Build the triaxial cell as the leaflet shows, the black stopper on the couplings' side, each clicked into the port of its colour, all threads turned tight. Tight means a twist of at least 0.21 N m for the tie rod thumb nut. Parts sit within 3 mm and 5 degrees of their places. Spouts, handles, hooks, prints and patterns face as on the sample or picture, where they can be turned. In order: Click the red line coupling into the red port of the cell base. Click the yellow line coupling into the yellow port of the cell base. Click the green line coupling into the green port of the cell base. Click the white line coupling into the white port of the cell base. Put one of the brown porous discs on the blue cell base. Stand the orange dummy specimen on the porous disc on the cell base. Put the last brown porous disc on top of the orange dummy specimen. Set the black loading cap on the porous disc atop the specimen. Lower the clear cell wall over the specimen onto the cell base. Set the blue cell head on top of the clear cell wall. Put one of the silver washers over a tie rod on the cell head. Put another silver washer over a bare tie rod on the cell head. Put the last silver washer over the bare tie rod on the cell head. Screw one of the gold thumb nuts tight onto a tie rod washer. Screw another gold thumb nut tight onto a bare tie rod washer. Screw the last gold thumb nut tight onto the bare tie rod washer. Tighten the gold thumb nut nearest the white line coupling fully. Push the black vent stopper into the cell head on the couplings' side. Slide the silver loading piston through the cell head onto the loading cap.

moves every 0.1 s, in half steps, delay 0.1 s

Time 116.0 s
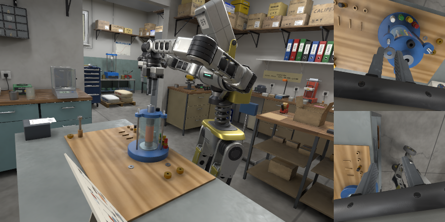C515 R461541578500600500559500581047e509508627 L481544475500600500563500423021e525492418

L499516503
L500510500
hold
hold
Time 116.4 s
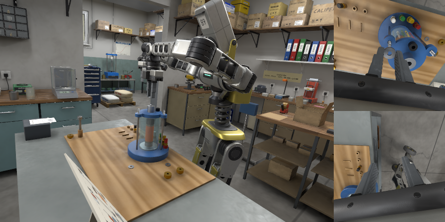C515 R461541578500600500559500581047e509508627 L481547475500600500563500422021e524493418

hold
L500512500
L500524500
L500534500502500499500
L500534500
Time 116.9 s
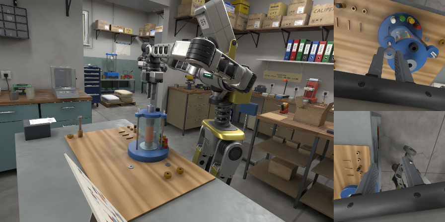C515 R461541578500600500559500581047e509508627 L481550475500600500563500422021e524495417

L500528500
L500520500
L500520500
L500526500
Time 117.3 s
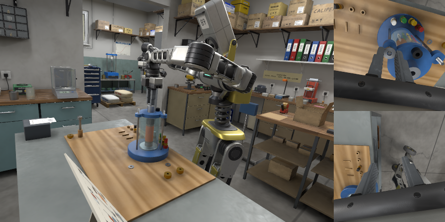C515 R461541578500600500559500581047e509508627 L481556475500600500563500422021e523497417

L500524500
L500514500
L500506500
hold
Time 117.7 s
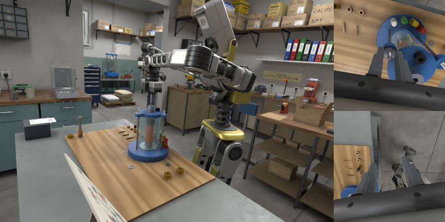C515 R461541578500600500559500581047e509508627 L481560475500600500563500422021e523499417

hold
L500502500500500500512
hold
L500498500
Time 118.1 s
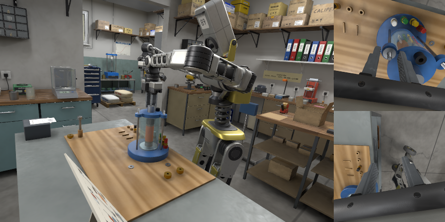C515 R461541578500600500559500581047e509508627 L481560475500600500563500422033e523499417

L500488500
L502476499
L503456494500496500500
L508444486500490500503
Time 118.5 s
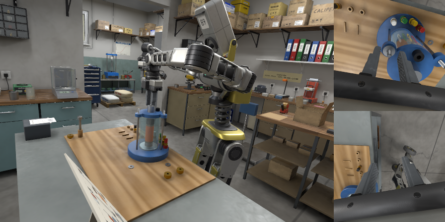C515 R461541578500600500559500581047e509508627 L481555475500600500563500423033e524497416

L519454473500480500500
L528474461500470500500
L530492453499464498500
L531504450499464498500
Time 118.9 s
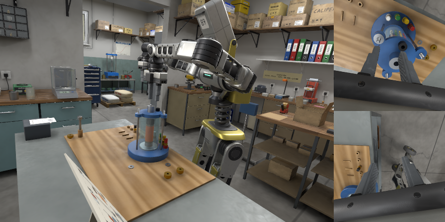C515 R461541578500600500559500581047e509508627 L486548467500600500578500437036e531494410

L532508452500464500500
L534510451500464500500
L533512449500464500500e548502463
L533516449499464498500
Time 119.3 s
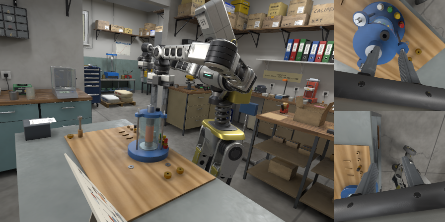C515 R461541578500600500559500581047e509508627 L493550456500600500592500460036e540495401

L532524452499462498500
L532534452500462500500
L533550449500464500500
L533564449500464500500
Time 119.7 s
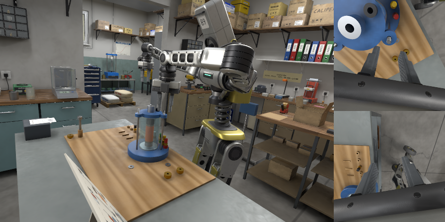C515 R461541578500600500559500581047e509507627 L500558445500600500599500487036e551499394

L532576452499466498500
L529586458500468500500
L523594468500474500500
L517600477500482500500e510532494
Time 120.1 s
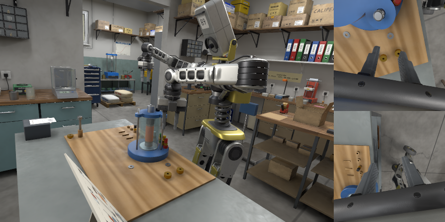C515 R461541578500600500559500581047e509507627 L506576436500600500599500511036e560508389

L508602486
L503602494500496500500
L502594499
L500580500
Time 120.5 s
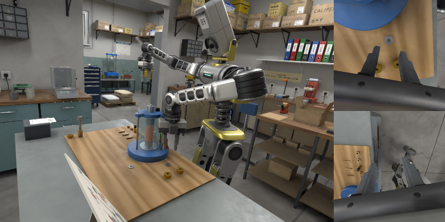C515 R461541578500600500559500581047e509507627 L508598434501600501599499515036e557515390

L500556500
L500534500
L500516500
hold
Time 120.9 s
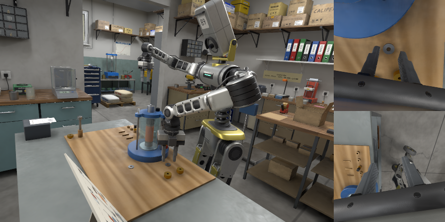C515 R461541578500600500559500581047e509507627 L508606434500600501599499515036e555519390

L500500500
hold
L500500500
L500508500e494494501
L500518500498500501500e490498503
L497520499e492504502
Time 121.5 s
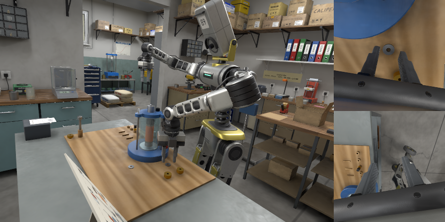C515 R461541578500600500559500581047e509508627 L508608434500600500599500515036e554519391

L498516501e491510505
L500510500
hold
hold
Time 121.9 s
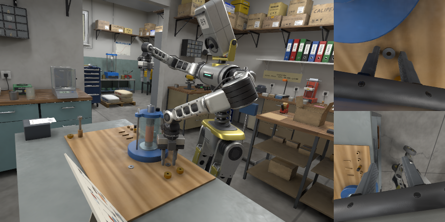C515 R461541578500600500559500581047e509507627 L507611434500600500599500515036e553520391

L500500500500500500464
hold
hold
hold
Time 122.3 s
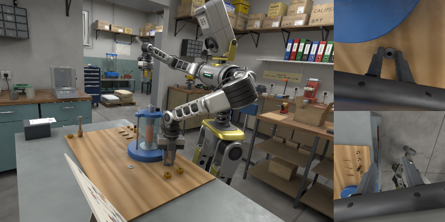C515 R461541578500600500559500581047e509507627 L507611434500600500599500515022e553520391

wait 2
L500490500
L500474500
L500452500
L500432500
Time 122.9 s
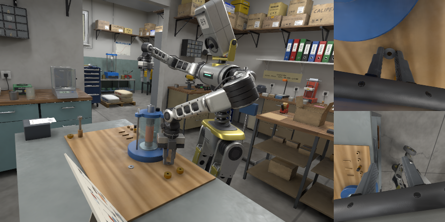C515 R461541578500600500559500581047e509507627 L507607434500600500599500515022e555518390

L500412500
L499398503500502500500e524458493
L497392506500508500500
L494392513499514498500
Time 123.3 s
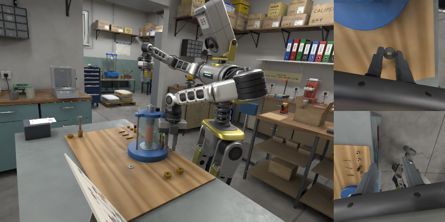C515 R461541578500600500559500581047e509507627 L507587435499600500599501514022e560510389

L491398521501522497500
L486408529501532497500
L485422530500536500500
L484434532500538500500
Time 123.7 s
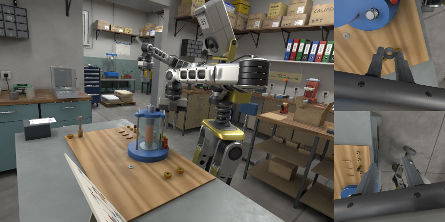C515 R461541578500600500559500581047e509507627 L505566439500600500600500495022e557503391

L484440532500538500500
L484442532500538500500e473466520
L484444532500538500500
L484446532500538500500
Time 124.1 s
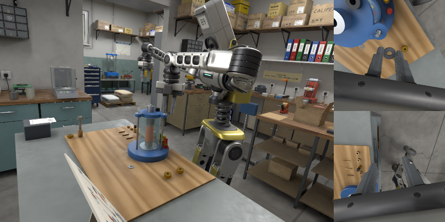C515 R461541578500600500559500581047e509508627 L502553446500600500594500467022e551496395

L486452531500534500500
L487462526500530500500
L490482519500522500500
L494500513500514500500
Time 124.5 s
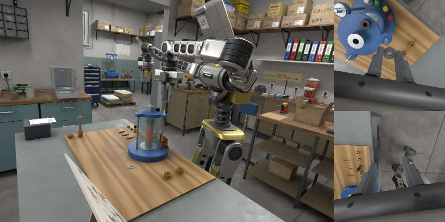C515 R461541578500600500559500581047e509508627 L499543453500600499583500445022e546493399

L496516505500508500500
L498522501
L500516500
hold
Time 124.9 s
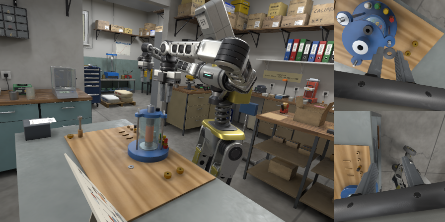C515 R461541578500600500559500581047e509508627 L498546454500600499580499441022e545494399

hold
L500512500
L500524500
L500534500
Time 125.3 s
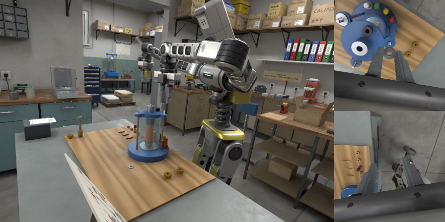C515 R461541578500600500559500581047e509508627 L498548454500600499581500441022e544495399

L499534498
L499528498
L500520500
L502520499
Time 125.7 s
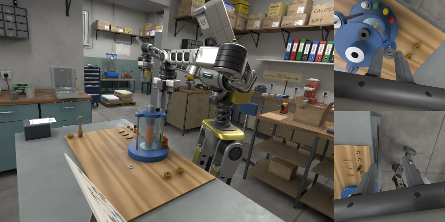C515 R461541578500600500559500581047e509508627 L498555454500600499581500441022e544498398

L500524500
L500522500503500501500
L500516500
L500508500500500500500
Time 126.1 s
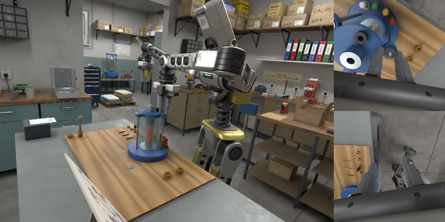C515 R461541578500600500559500581047e509508627 L498559454500600500581500441022e544500398

hold
hold
L500502500500500500511
hold
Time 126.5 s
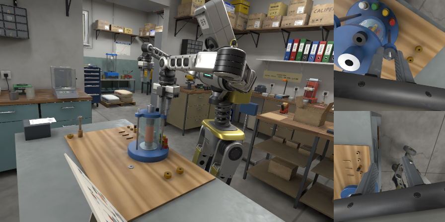C515 R461541578500600500559500581047e509508627 L498560454500600500581500441023e544500398

hold
hold
L500494500
L500482500e502484503
L496472498
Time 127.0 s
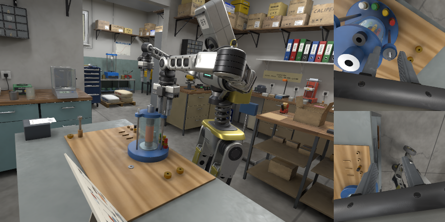C515 R461541578500600500559500581047e509508627 L498559454500600500581500441033e544499398

L493468492
L483478482500500500503
L470496469
L456510456
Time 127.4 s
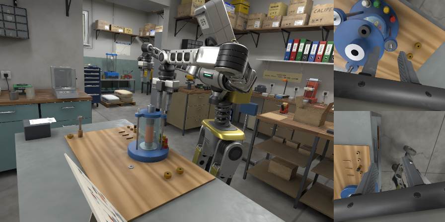C515 R461541578500600500559500581047e509508627 L495554451500600500581500441036e545497398

L448512445
L443522441
L443542441
L448562445
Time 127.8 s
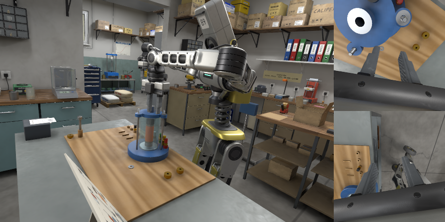C515 R461541578500600500559500581047e509508627 L484558439500600500581500441036e543501398

L451574450
L455570454
L460552458
L468546468
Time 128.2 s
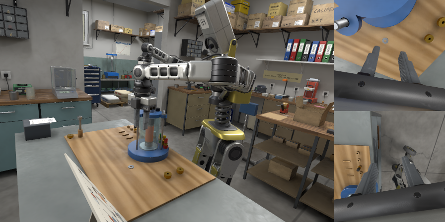C515 R461541578500600500559500581047e509508627 L474572428501600500581500441036e538508399

L478554478
L488574486e486526508
L494594494
L497600499
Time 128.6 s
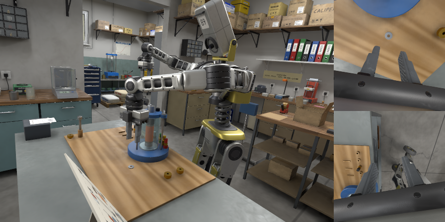C515 R461541578500600500559500581047e509508627 L469586424500600500581500441036e535514401

L498594501
L500574500
L502550499
L500526500
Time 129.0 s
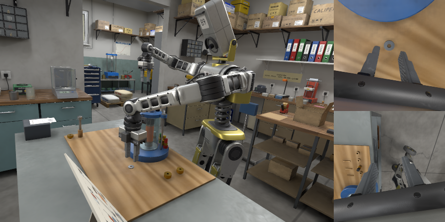C515 R461541578500600500559500581047e509508627 L469604424500600500581500441036e533522403

hold
hold
hold
L500510500
L500518500
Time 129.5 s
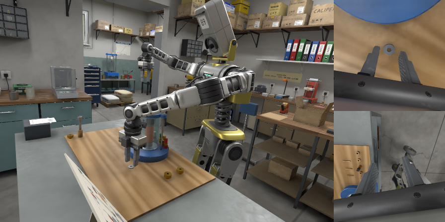C515 R461541578500600500559500581047e509508627 L469606424500600500581500441036e533523404

L500522500
L500518500
L500510500
hold
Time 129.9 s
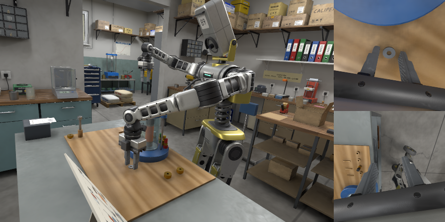C515 R461541578500600500559500581047e509508627 L469611424500600500581500441036e532525405

hold
L500500500500500500464
hold
hold
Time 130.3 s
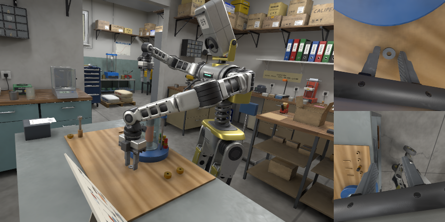C515 R461541578500600500559500581047e509508627 L469611424500600500581500441021e532525405

hold
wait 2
L500490500
L500476500
L498454501
